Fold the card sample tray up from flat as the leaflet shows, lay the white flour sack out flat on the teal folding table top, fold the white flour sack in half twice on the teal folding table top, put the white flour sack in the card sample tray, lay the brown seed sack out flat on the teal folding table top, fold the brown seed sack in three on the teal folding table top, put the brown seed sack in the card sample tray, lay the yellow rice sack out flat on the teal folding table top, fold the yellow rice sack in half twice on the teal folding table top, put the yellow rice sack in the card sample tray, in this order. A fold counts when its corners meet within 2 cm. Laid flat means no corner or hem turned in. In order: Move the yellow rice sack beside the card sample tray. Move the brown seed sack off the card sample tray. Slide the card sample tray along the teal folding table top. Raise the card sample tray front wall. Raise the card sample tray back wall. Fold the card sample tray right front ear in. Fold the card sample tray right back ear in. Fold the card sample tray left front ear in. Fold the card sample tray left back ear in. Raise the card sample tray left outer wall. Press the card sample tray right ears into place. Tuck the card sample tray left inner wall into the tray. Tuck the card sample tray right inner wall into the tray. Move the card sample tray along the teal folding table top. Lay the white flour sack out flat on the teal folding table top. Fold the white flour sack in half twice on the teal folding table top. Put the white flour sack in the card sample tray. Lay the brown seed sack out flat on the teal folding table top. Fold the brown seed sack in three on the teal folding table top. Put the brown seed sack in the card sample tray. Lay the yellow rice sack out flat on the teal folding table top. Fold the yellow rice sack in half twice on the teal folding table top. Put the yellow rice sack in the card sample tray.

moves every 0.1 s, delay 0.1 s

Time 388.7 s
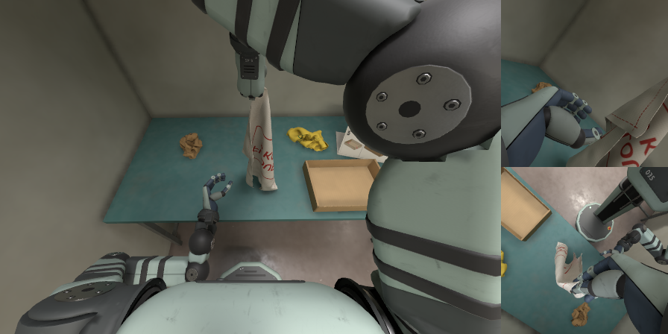C555 R502555347509567574492574433000t514537605i519546607m503539605r489538602e526514274 L477624322570497572572500430027t513480604i518441605m503441605r489441602e406631255 E500555

hold
hold
hold
L522495502503492506500t500501500i500499500m500499500r500499500
L542491506505483512500
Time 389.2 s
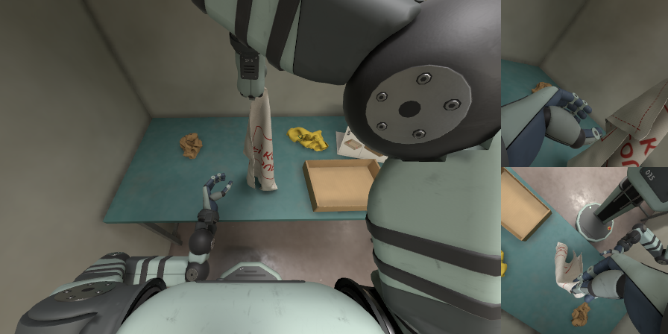C555 R502555347509567574492574433000t514537605i519546607m503539605r489538602e526514274 L477624322570497572572500430027t513480604i518441605m503441605r489441602e406631255 E500555

L550490507505479514500e602536471
L547490508505480514500e595517474
L534491511504485511500e570504485
L518492514502491506500e543498495
L505493517501496503500e524497499
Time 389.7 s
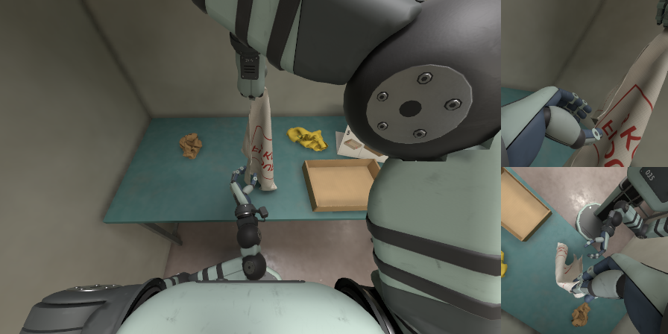C555 R501555347508567574491574433000t514537605i519546607m503539605r489538602e524514274 L497619328543503590587524457028t513481604i518440605m503440605r489440602e450645244 E500555

L499493518e512498501
L497493519e508498503
L498493517e505498507
L500495509
L500498502
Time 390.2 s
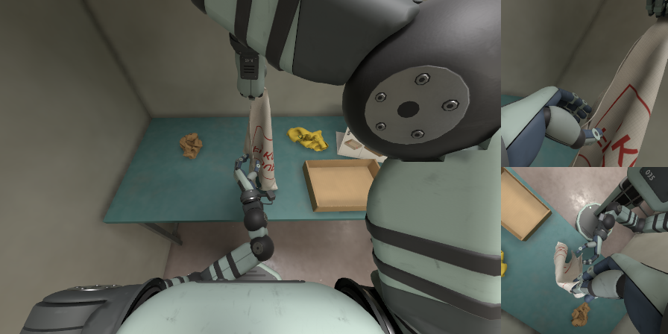C555 R502555347509567574492574433000t514537605i519546607m503539605r489538602e526514274 L498616338540503592588527461029t513481604i518440605m503440605r489440602e459644245 E500555

hold
hold
hold
hold
L500500499
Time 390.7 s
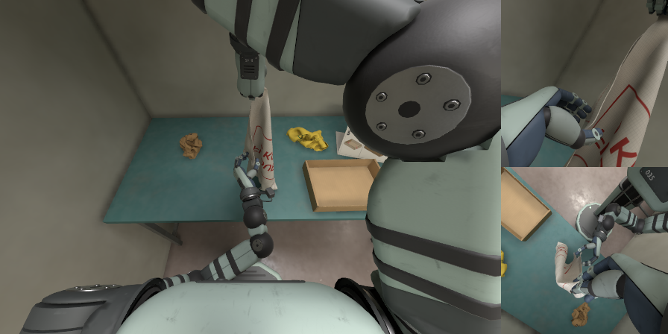C555 R502555347509567574491574433000t514537605i519546607m503539605r489538602e526514274 L498616339540503592588527461029t513481604i518440605m503440605r489440602e459644246 E500555

L499500500
hold
hold
hold
hold
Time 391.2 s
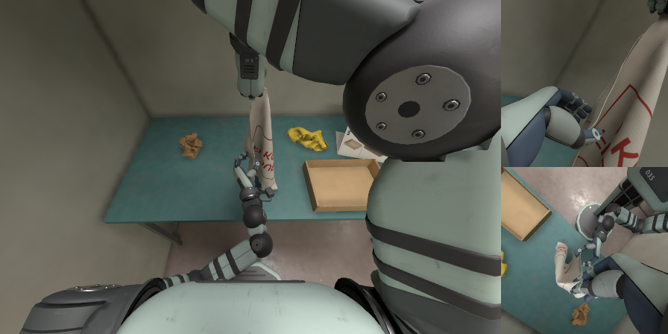C555 R502555347509567574491574433000t514537605i519546607m503539605r489538602e526514274 L498616339540503592588527461029t513481604i518440605m503440605r489440602e459644246 E500555

hold
hold
hold
hold
hold
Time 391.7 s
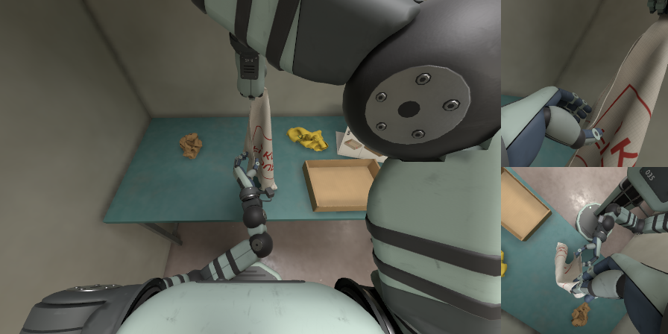C555 R502555347509567574491574433000t514537605i519546607m503539605r489538602e525514274 L498616339540503592588527461029t513481604i518440605m503440605r489440602e459644246 E500555

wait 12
Lt500499500i500501500
Lt500496500i500504500m500504500r500504500
Lt500495500i500505500m500505500
Lt500495500i500505500r500504500
Lt500496500i500505500m500505500r500504500
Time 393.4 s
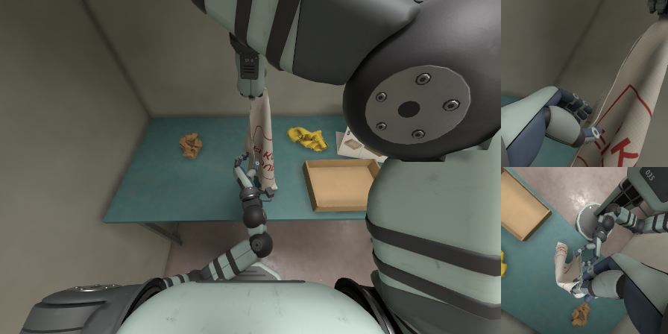C555 R502555347509567574491574433000t514537605i519546607m503539605r489538602e525514274 L498616339540503592588527461022t513478604i518443605m503443605r489443602e459644246 E500555

Lt500496500i500505500m500505500r500504500
Lt500496500i500505500m500505500r500504500
Lt500496500i500506500m500505500r500504500
Lt500496500i500506500m500505500r500504500
Lt500496500i500506500m500505500r500504500
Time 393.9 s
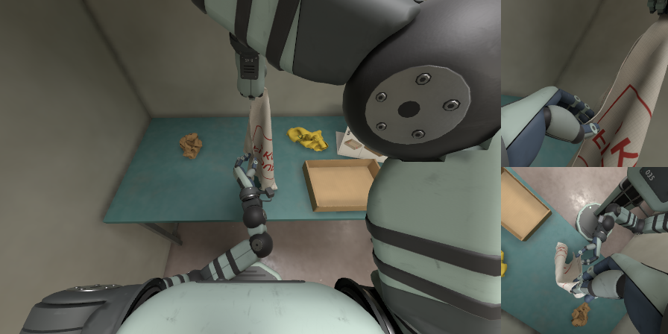C555 R502555347509567574491574433000t514537605i519546607m503539605r489538602e525514274 L498616339540503592588527461009t513472604i518451606m503450605r489449602e459644246 E500555

Lt500496500i500506499m500505500r500504500
Lt500495500i500506499m500505500r500505500
Lt500495500i500506499m500505500r500505500
Lt500494500m500505500r500505500
Lt500493499m500505499r500505500
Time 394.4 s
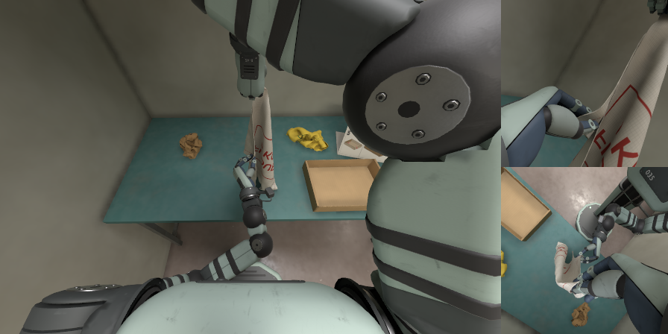C555 R502555347509567574491574433000t514537605i519546607m503539605r489538602e525514274 L498616339540503592588527461000t513468605i518457606m503458606r489455602e459644246 E500555

Lt501484494i498509496m501505497r500505500
Lt504468483i497518491m501510494
Lt507456470i496527485m502514491
Lt507456469i497527484
hold
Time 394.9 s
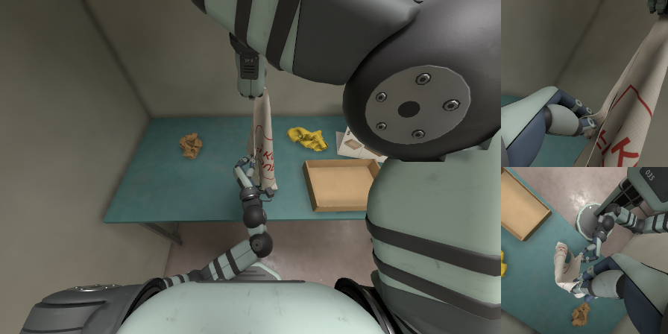C555 R502555347509567574491574433000t514537605i519546607m503539605r489538602e525514274 L498616339540503592588527461000t513465605i518459605m505459606r489462602e459644246 E500555

Lm501514491
hold
hold
hold
hold
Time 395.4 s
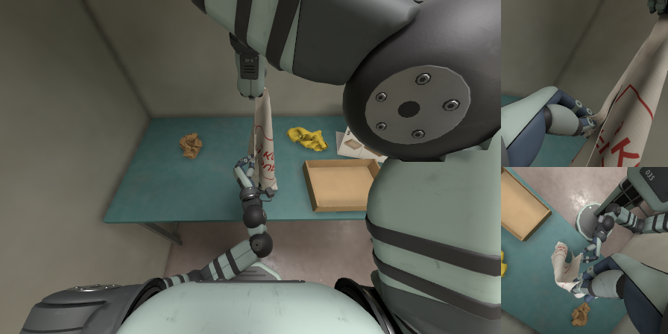C555 R502555347509567574491574433000t514537605i519546607m503539605r489538602e525514274 L498616339540503592588527461000t512465605i518459605m503460605r489462602e459644246 E500555

hold
hold
hold
hold
hold
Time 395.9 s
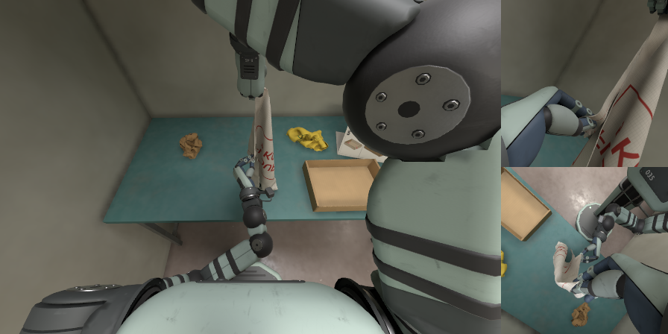C555 R502555347509567574491574433000t514537605i519546607m503539605r489538602e525514274 L498616339540503592588527461000t512465605i518459605m503460605r489462602e459644246 E500555

hold
hold
hold
hold
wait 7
R510494496500486498500 L494487496499505498500
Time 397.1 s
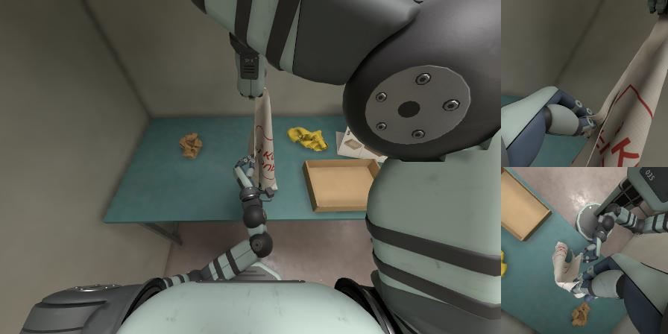C555 R502555347509567574491574433000t514537605i519546607m503539605r489538602e525514274 L498616339540503592588527461000t512464605i518459605m503460605r489462602e459644246 E500555

R519488495499472496500 L488474493498510497500
R523485494498468495500e525482484 L487468491498512497500
R523486494498468495500e521485484 L487469491498512497500
R522487495498467495500e518489486 L486470493498512497500
R520489496498467495500 L487472494498514498500
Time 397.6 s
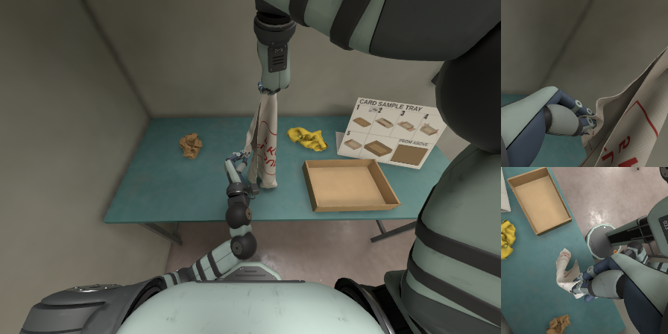C555 R509550346481568570527573437000t514537605i519546607m503539605r489538602e536507268 L493604336554504584582521446000t512464604i518459605m503459605r489462602e449645248 E500555

R517492496500468493500 L487475495497518501500t508459470
R513494495501469491500 L487478496496522504500e434485527
R508496495501475492500 L489484496497519505500e427476525
R505498495501482494500 L492488496497514504500e427466523
R505498496501485495500 L496490496498512503500
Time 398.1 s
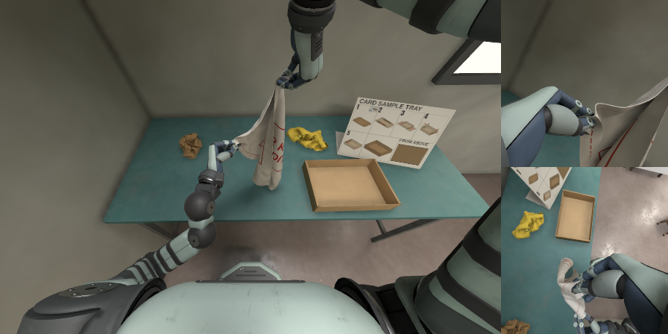C555 R517546343455573551566566464000t514537605i519546607m503539605r489538602e541503261 L487592334578511561559519422000t512463604i518459605m503459606r489462602e423639258 E500555

R506499497500486496500 L498491496498512503500
R506499496500485496500i495468481 L497491497498513504500e428417519
R507498496501483495500 L494491498498513504500
R507498496501482494500 L493491497497514504500
R507498494501481494500 L495491496496515505500
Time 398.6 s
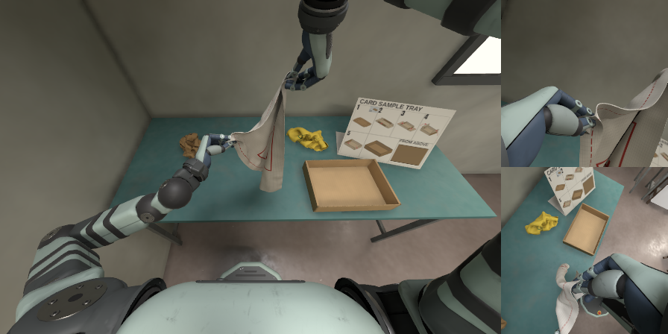C555 R520546342448577537579560487000t514538605i519547607m503539605r489538602e543501256 L484587332589518542539518410000t512463604i518458605m503459606r489462602e387605267 E500555

R507498494503476492500e507498497 L494488496496515508500
R507498494505471491500e515499501 L492484496496513510500e488458496
R506498493507469490500e523499501 L492482495497509512500
R505499492508469490500e527499500 L493482494498505513500
R504499492508469489500e529500499 L493481494498504514500
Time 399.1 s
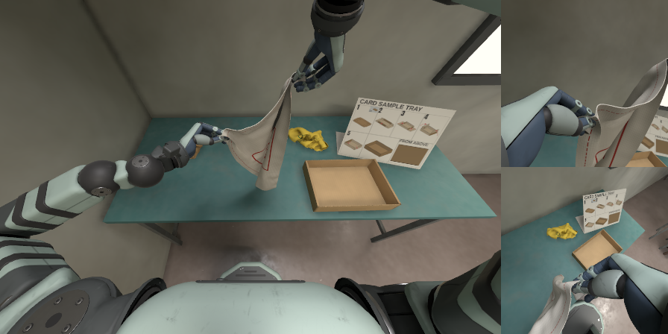C555 R522545339448583519584546530000t514538605i519547607m503539605r489538602e549500255 L479580330592534520515515402000t512462604i518458605m503458606r489462602e378581264 E500555

R504499491508469489500i495467481e530502499 L493482494499504514500e501473506
R503499490508468490500e532504499 L493482494499503514500t508461471
R502500490508469491500e532505499 L494481494499503514500
R502500489509469491500e533507498 L495480493500505515500
R501501488508468492500e535509499 L495481493501507515500
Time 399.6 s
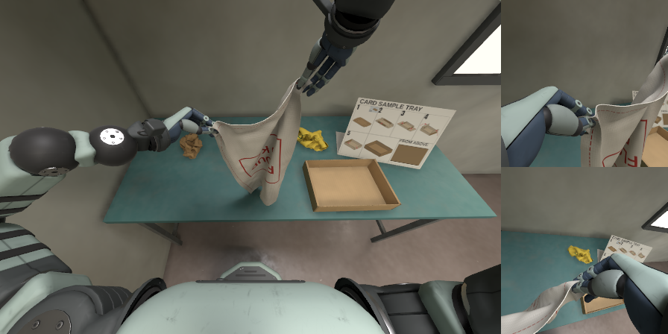C555 R524545334458591505557522579000t514538605i519547607m503538605r489538602e566501254 L474571327582556513505515401000t512462604i518458605m503459606r489462602e379568267 E500555

R501502487508468495500e541515504 L496481492502511517500e507476506
R502503486507468497500e545522510 L497481491504514519500e509474507
R502504484507467498500e545527514 L499480491505516519500e511474508
R502504484507467499500e540530515 L500481491504516519500e512470506
R501504484507467498500e534531515 L499482491504516519500e514466502
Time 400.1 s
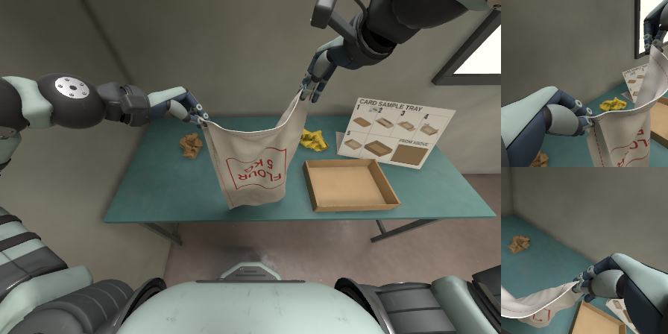C555 R525547327467594497503504600000t514538605i519547607m503539605r489538602e589511257 L471561323561579500478517404000t511462603i518458605m503458606r489462602e383555271 E500555

R501504483507467498500e528530514 L498481490504516519500e515464500
R500504482507467498500e524525508 L497480490505516519500e517463497
R500504483507470499500 L497483490504514517500e517465495
R500502489504482499500 L499490493502509511500
R500500496 L500496497501503504500
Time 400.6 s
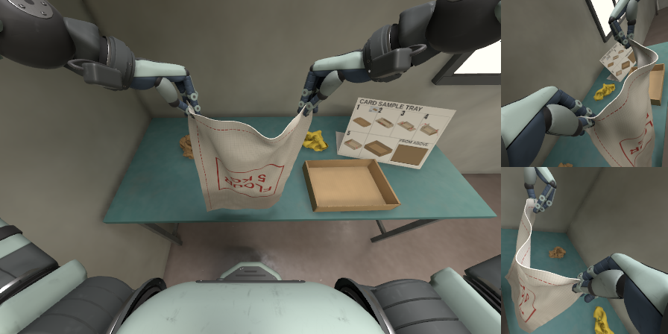C555 R525550318473596492446492584000t514539605i519547607m503539605r489538602e603525261 L469552317529595492447510416000t511461603i518458605m503458606r489462602e391536270 E500555

hold
hold
hold
hold
R500500498
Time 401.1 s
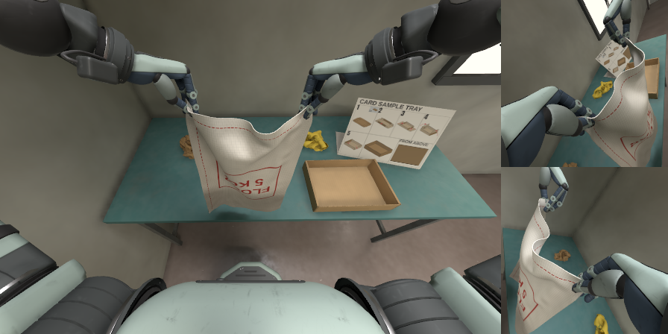C555 R525550318474596492442491581000t515539605i519548607m503539605r489538602e604526261 L468551317526596492444508417000t511461603i518458605m503458606r489462602e392534270 E500555

R499500499
hold
R499500499 L499500499
hold
hold
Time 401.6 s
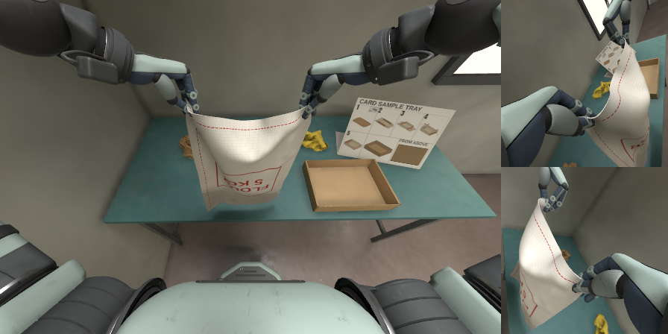C555 R525550318474596492442491581000t515539605i519548607m503539605r489538602e603526262 L468551317526596492444509417000t511461603i518458605m503458606r489462602e392534270 E500555

hold
hold
hold
hold
hold
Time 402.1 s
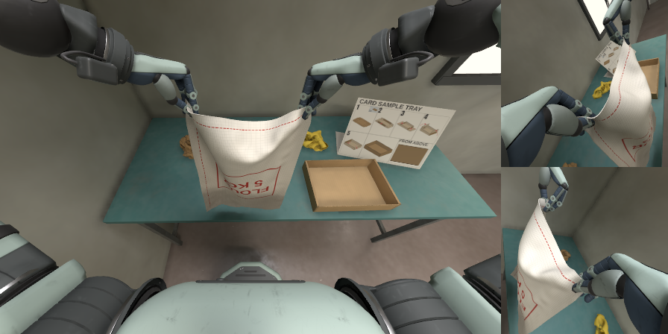C555 R525550318474596492442491581000t515539605i519548607m503539605r489538602e603526262 L468551317526596492444509417000t511461603i518458605m503458606r489462602e392534270 E500555

hold
hold
Lt508462472
hold
hold
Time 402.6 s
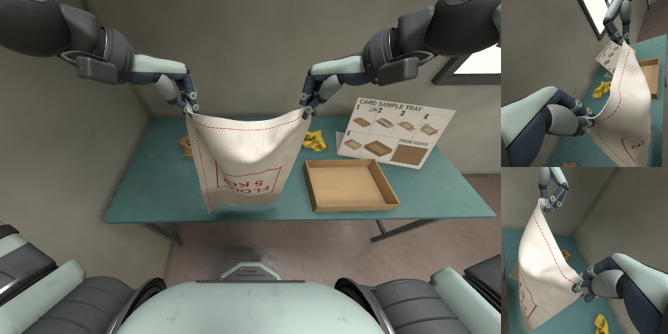C555 R525550318474596492442491581000t515539605i519548607m503539605r489538602e603526262 L468551317526596492444509417000t511461603i518458605m503458606r489462602e392534270 E500555

hold
hold
hold
hold
hold
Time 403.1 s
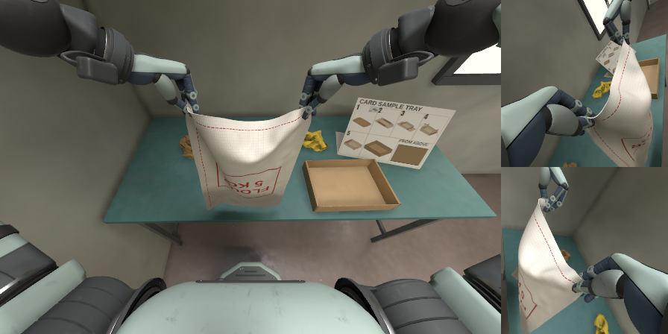C555 R525550318474596492442491581000t515539605i519548607m503539605r489538602e603526262 L468551317526596492444509417000t511461603i518458605m503458606r489462602e392534270 E500555

R503505481495492498500 L498506481495508503500e497497491
R505511463490484495500 L496512463490516505500e493495483
R506514456488481494500 L495514456488518505500e493495482
R506516458488482495500m502485490 L495516458488518505500
R504522468490486496500t506542469 L496523467491514505500
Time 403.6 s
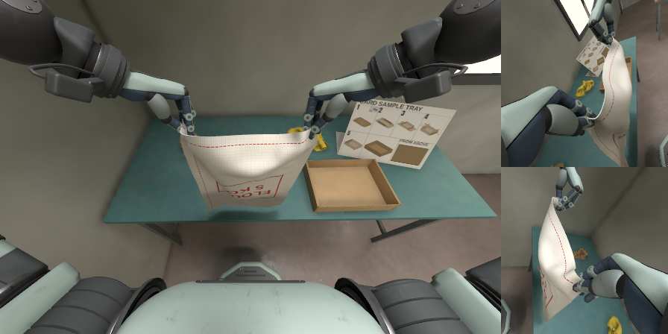C555 R527554305483596476427504569000t514540604i519548607m503541606r489538602e605527260 L467555304518596477430496429000t511461603i518458605m503458606r489462602e390533264 E500555

R503530479493490497500 L498531478493510503500
R502538489496494498500 L499538489496506502500
R500542495499497499500 L499543496
R500546497499498499500t506539471 L500545498499501500500
R500546498m502487492 L500546499499501500500
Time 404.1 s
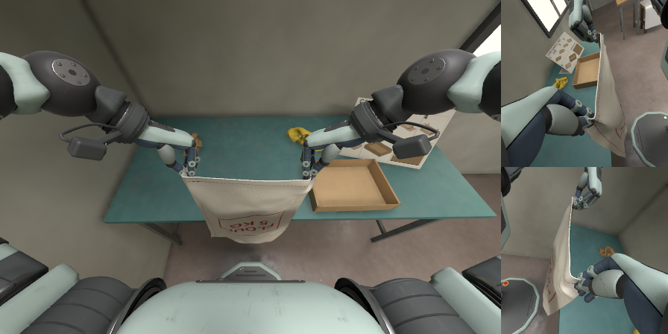C555 R529572295493593464417515554000t514544603i519548607m503539605r489538602e610534262 L466573294508593464419485443000t511460603i518458605m503458606r489462602e385540264 E500555

R500547499500499500500 L500547499
R500546500500499500500e503518513 L501546500500501501500
R500546500 L501546500
R500546499500499500500 L500546500500501500500e498522510
R500546499 L500547500500501500500e499522511
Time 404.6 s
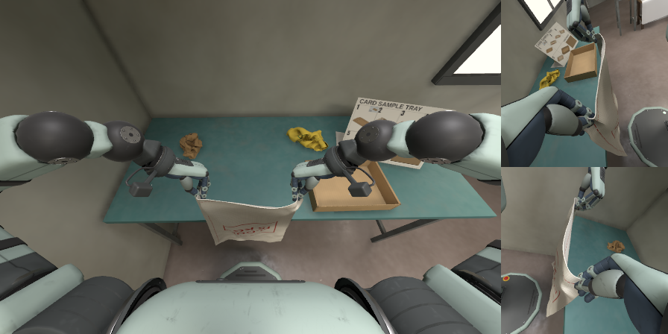C555 R528598295494593463416516552000t514544603i519548607m503539605r489538602e612543268 L466599294506593463419483444000t511460603i518458605m503458606r489462602e382549267 E500555

R500546500500499499500 L500546501
R500543504 L500543504
R499540509500501499500 L500541510501499501500
R500536518502505499500 L499537519502495502500
R500533526504509498500 L499532526504491502500
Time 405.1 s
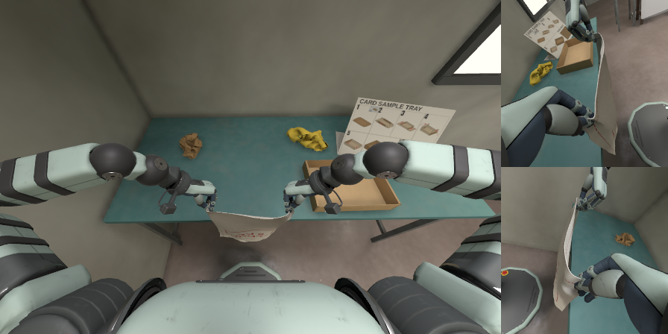C555 R528623298496593463416518551000t514544603i519548607m503539605r489538602e610551276 L466624297505593463418483445000t511460603i518458605m503458606r489462602e383560273 E500555

R500529531505511497500 L500529531505489503500
R500527534505512497500 L499528534505489503500
R500527536505512498500e488515518 L499527536505489503500e511514516
R499527536505511498500e486516519 L499527536505488503500
R499526536505511497500e485515519 L500526537505488502500
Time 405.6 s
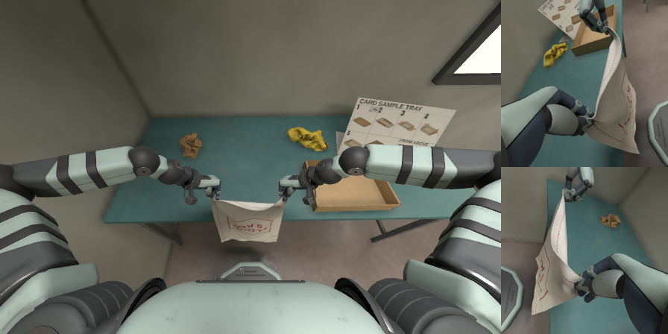C555 R529640316494595471429517568000t514544603i519548607m503539605r489538602e604558286 L465641314506595471431483430000t511460603i518458605m503458606r489462602e388566281 E500555

R500525537505512497500e484515518 L500525537505488502500
R500523538505512499500e484514516 L499523538504489502500
R500521539504511500500e482514516 L499520539504489501500
R499519541503511500500e479514517 L500518541503489500500
R499517542502511500500e477516517 L500517542502489499500
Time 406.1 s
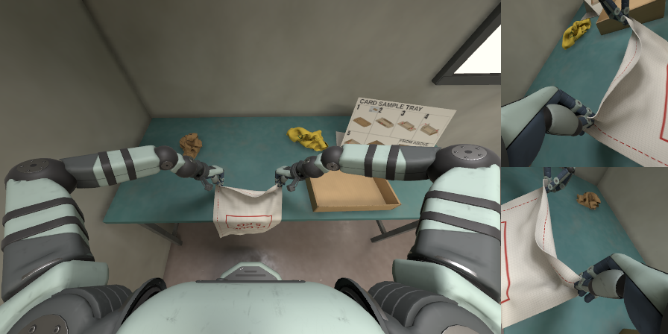C555 R528654337493598479445513583000t514544603i519548607m503539605r489538602e595565295 L464655336508598479448486415000t511460603i518458606m503459606r489462602e396573290 E500555

R499516543502510501500e478517515 L500516544502490499500t508464473
R499516543502510501500 L499515543503490499500
R499516543502511501500 L500515542503489499500
R499514539502510501500 L500515539502490499500
R500508523502506501500 L500508523502494500500
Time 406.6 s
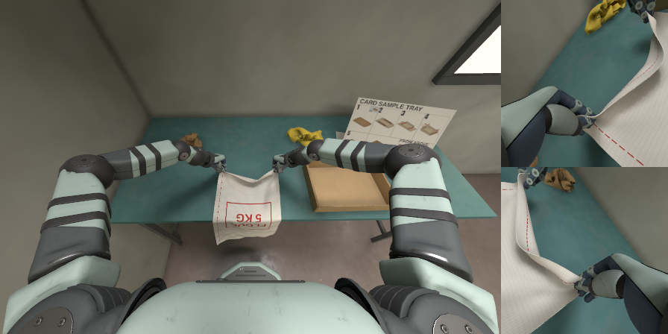C555 R528664361488598484462511592000t514544603i519548607m503539605r489538602e582574303 L464665360513598485466490407000t511460603i518458605m503459606r489462602e409580298 E500555

R500502507 L500501506
L500498499501499500500
L499498498
hold
hold
